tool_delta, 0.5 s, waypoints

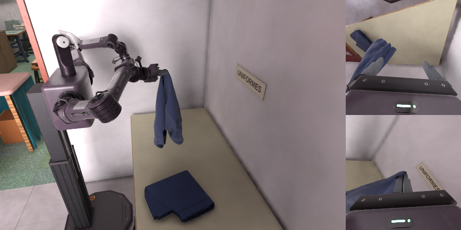R -51 439 1187, 74 21 64, 56 -73 -39, 3. L -282 573 1495, 40 88 -24, 15 20 97, 110. Base. Camera 1033, -1 52 86, 100 1 0

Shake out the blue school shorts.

R497504493509510462497 L483485517510485510500 B500501501
